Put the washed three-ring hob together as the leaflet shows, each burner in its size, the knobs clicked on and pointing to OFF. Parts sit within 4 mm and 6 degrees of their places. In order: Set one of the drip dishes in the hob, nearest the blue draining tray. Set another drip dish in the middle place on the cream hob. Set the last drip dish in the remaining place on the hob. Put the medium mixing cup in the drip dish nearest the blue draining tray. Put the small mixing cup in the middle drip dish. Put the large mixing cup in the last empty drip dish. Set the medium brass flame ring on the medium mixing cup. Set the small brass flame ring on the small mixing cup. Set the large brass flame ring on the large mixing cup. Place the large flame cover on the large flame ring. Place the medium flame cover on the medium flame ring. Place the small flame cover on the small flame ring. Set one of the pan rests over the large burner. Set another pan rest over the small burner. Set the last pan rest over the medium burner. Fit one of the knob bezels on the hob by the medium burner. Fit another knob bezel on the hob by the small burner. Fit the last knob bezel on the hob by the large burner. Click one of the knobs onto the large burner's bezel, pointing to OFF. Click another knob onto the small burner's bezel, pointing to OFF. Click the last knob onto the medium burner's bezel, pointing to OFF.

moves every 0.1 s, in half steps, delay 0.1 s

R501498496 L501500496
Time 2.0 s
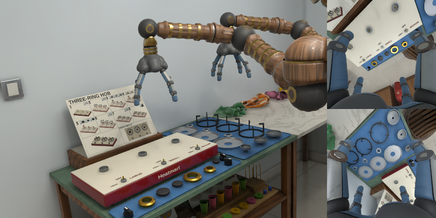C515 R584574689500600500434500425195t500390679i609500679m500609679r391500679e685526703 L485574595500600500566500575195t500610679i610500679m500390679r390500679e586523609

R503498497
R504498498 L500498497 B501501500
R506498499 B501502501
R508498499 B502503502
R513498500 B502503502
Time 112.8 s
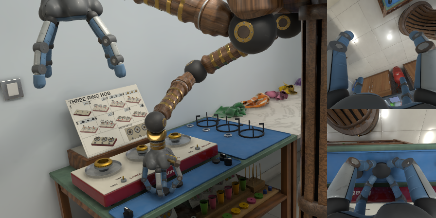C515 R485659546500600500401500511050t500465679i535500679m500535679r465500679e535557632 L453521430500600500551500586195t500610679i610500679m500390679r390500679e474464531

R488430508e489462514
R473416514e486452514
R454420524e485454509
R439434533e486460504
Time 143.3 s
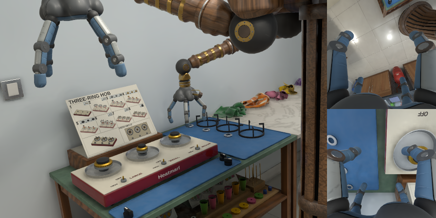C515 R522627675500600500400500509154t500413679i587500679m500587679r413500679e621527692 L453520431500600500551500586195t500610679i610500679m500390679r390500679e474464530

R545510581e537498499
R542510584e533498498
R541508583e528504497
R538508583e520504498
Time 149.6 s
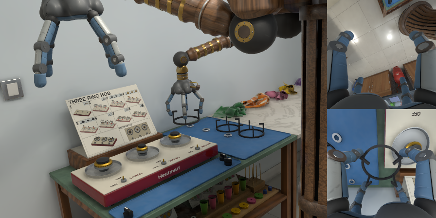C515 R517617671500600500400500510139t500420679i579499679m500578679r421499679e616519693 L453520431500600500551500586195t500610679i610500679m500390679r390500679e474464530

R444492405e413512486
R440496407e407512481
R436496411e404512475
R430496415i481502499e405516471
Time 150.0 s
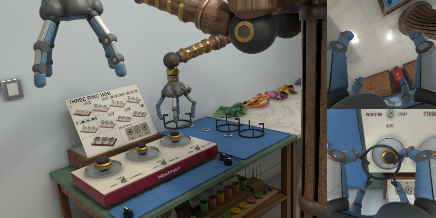C515 R505615651500600500400500510139t500420679i579499679m500578679r421499679e598521690 L453520431500600500551500586195t500610679i610500679m500390679r390500679e474464530

R428496418e404516465
R425498421e404512460
R422498425e402510453
R419496428e407510450
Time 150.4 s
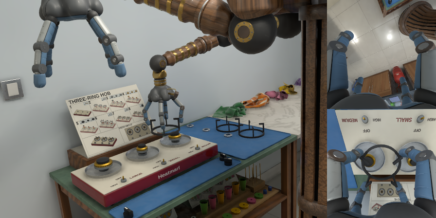C515 R489615633501600500400501509139t500420679i579499679m500578679r421499679e577523683 L453520431500600500551500586195t500610679i610500679m500390679r390500679e474464530

R418496430e409512444
R416496432e413512439
R416498432e411506432
R416496432e416506429
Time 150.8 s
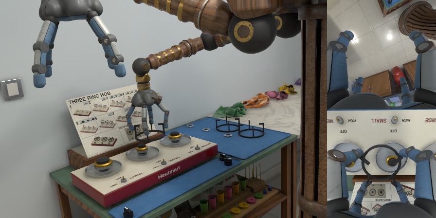C515 R470615617501600500400501509139t500420679i579499679m500578679r421499679e557525671 L453521430500600500551500586195t500610679i610500679m500390679r390500679e474464530

R418496433e418506423
R418496433e427508419
R418496433e429510413
R417496434e430506406
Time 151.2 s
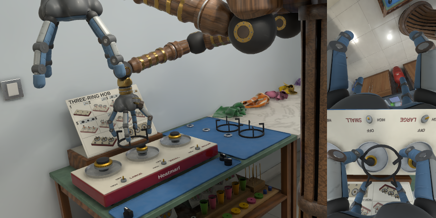C515 R451615602502600500400502509139t500420679i579499679m500578679r421499679e539526654 L453521430500600500551500586195t500610679i610500679m500390679r390500679e474464530

R418498436e433506399
R420498437e438504392
R426504442e445506390
R440524453e458522396
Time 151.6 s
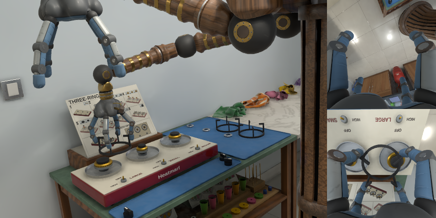C515 R432616587502600499400502509139t500420679i579499679m500578679r421499679e525527632 L453521430500600500551500586195t500610679i610500679m500390679r390500679e474464530

R455544466e469530405
R474554481e483534426
R488548493e492530450
R499526502e495514475
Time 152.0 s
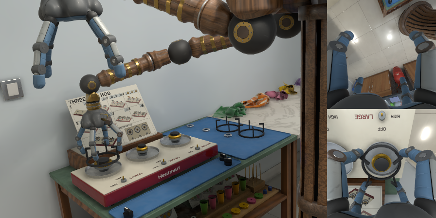C515 R421625578502600500400502509139t500420679i579499679m500578679r421499679e518532612 L453521430500600500551500586195t500610679i610500679m500390679r390500679e474464531

R503504505e496506489
hold
hold
hold
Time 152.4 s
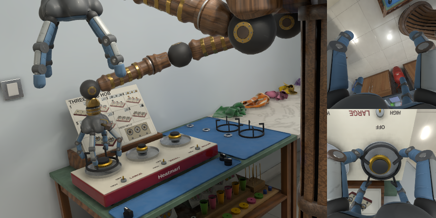C515 R421628578501600500400501509139t500420679i579499679m500578679r421499679e518534611 L453521430500600500551500586195t500610679i610500679m500390679r390500679e474464531

hold
hold
hold
R506496505
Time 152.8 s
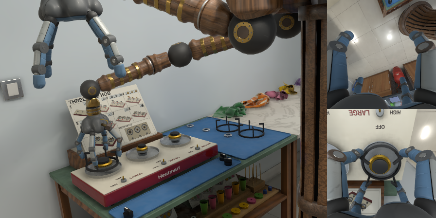C515 R420628578500600500400500509139t500420679i579499679m500578679r421499679e518534611 L453521430500600500551500586195t500610679i610500679m500390679r390500679e474464531

hold
R506496502
Rr520502499
hold
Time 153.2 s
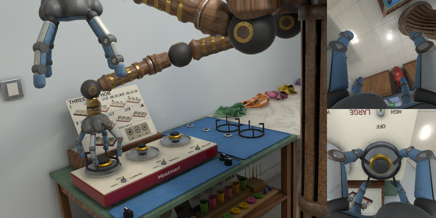C515 R421628579500600500400500509139t500420679i579499679m500578679r421499679e518534612 L453521430500600500551500586195t500610679i610500679m500390679r390500679e474464531

R506498499
R507500498
R507504498
R507514498
R506520499
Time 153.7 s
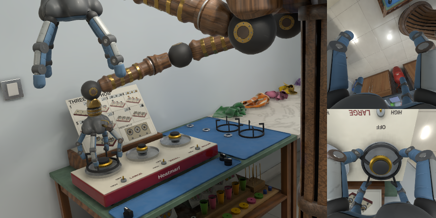C515 R421630578500600500400500509139t500420679i579499679m500578679r421499679e518535612 L453521430500600500551500586195t500610679i610500679m500390679r390500679e474464531

R504518501
R504512501
R504504501
hold
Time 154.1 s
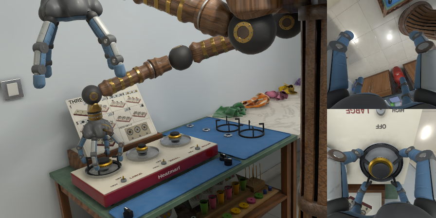C515 R421634578500600500400500509139t500420679i579499679m500578679r421499679e518537610 L453521430500600500551500586195t500610679i610500679m500390679r390500679e474464531

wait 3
Rt500506500i487501500m500489500r513501500
R504494501t500501500i497500500m500497500r503500500
Rt500499500i501500500m500501500r499500500
R504494501t500498500i501500500m500501500r499500500
Rt500498500i502500500m500502500r498500500
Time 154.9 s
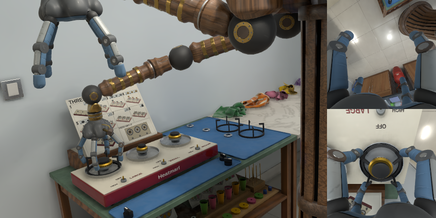C515 R421634578500600500400500509142t500418679i580499679m500580679r419499679e518537610 L453521430500600500551500586195t500610679i610500679m500390679r390500679e474464531

Rt500498500i502500500m500502500r498500500
Rt500494500i507500500m500507500r494500500
Rt500495500
Rt500497500i504501500
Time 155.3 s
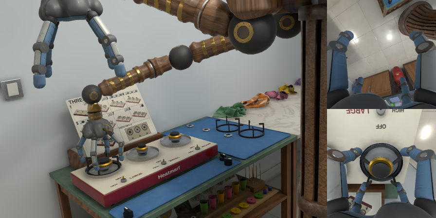C515 R421634578500600500400500509150t500414679i585499679m500584679r415499679e518537610 L453521430500600500551500586195t500610679i610500679m500390679r390500679e474464531

hold
R506494499r499501500
R510472503
R516448508
R536442522e513470560
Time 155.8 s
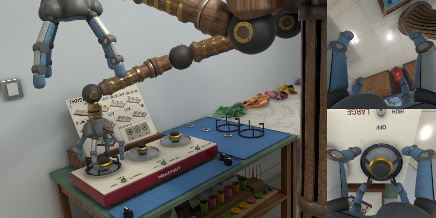C515 R422632578500600500400500509154t500413679i587500679m500587679r413500679e518536612 L453521430500600500551500586195t500610679i610500679m500390679r390500679e474464531

R559452535e526470586
R580468550
R594486556
R598496560e556500595
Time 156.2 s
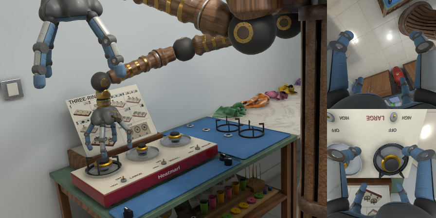C515 R433622585499600500400499509154t500413679i587500679m500587679r413500679e525530632 L453521430500600500551500586195t500610679i610500679m500390679r390500679e474464531

R600500558e560498588
R600500558e567504583
R600502558e569506577
R598504560e571504571
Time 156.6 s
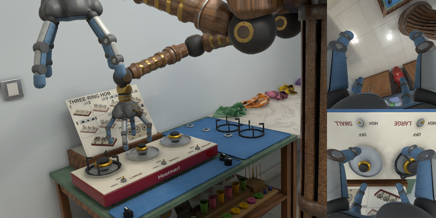C515 R454621598499600500400499509154t500413679i587500679m500587679r413500679e540529655 L453521430500600500551500586195t500610679i610500679m500390679r390500679e474464530

R598504560e574498568
R600502561
R600502561
R598504560e585498554
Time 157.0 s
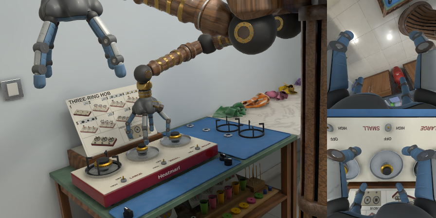C515 R475622611499600500400499509154t500413679i587500679m500587679r413500679e558528671 L453521430500600500551500586195t500610679i610500679m500390679r390500679e474465530

R598504560e586492550
R598504560e591494546
R598504557e595496542
R597502559e595490536
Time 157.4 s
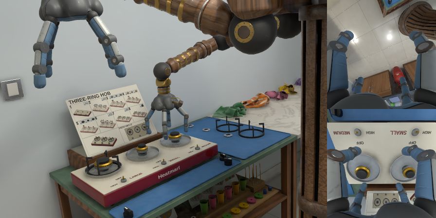C515 R496623624499600500400499509154t500413679i587500679m500587679r413500679e579527683 L453521430500600500551500586195t500610679i610500679m500390679r390500679e474464530

R597502559e598490531
R598502557e601490526
R598504557501502498500e600484520
R597506559e604484515
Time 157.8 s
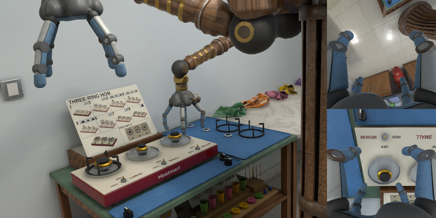C515 R517624637499600500400499509154t500413679i587500679m500587679r413500679e603525691 L453520431500600500551500586195t500610679i610500679m500390679r390500679e474464530

R595508557e603484510
R595510557e601484503
R597512556e601482497
R597514556
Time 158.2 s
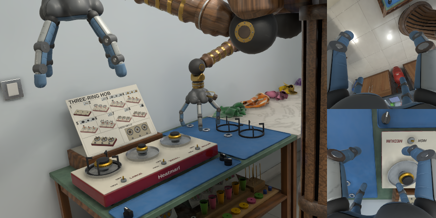C515 R538626650499600500400499510154t500413679i587500679m500587679r413500679e628521693 L453520431500600500551500586195t500610679i610500679m500390679r390500679e474464530

R597516556
R594516556
R595516555e589482477
R595514555e584478473
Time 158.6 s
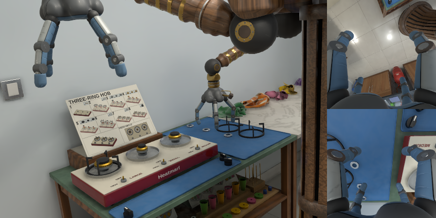C515 R560629663500600500400500510154t500413679i587500679m500587679r413500679e652517690 L453520431500600500551500586195t500610679i610500679m500390679r390500679e474464530

R595514555e578476471
R595516555
R594514556
R594514556
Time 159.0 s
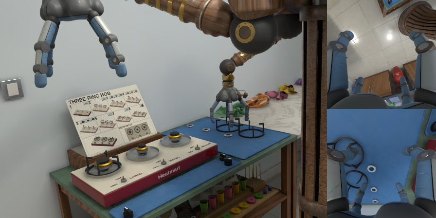C515 R580633675500600500400500510154t500413679i587500679m500587679r413500679e672512683 L453521431500600500551500586195t500610679i610500679m500390679r390500679e474465530

R595516555e559478466
R595516555
R588516551
R569522539
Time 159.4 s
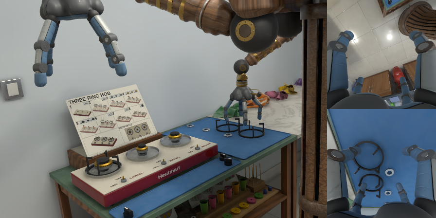C515 R601637688500600500400500510154t500413679i587500679m500587679r413500679e687508674 L453520431500600500551500586195t500610679i610500679m500390679r390500679e474464531

R545522527
R522512511
R506502499
R500498497
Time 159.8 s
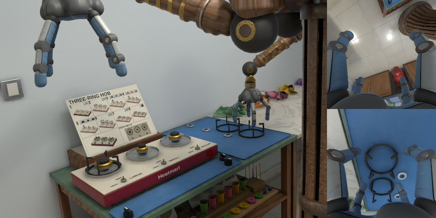C515 R612641695500600500400500510154t500413679i587500679m500587679r413500679e692509670 L454520431500600500551500586195t500610679i610500679m500390679r390500679e474464531

hold
hold
hold
hold
hold
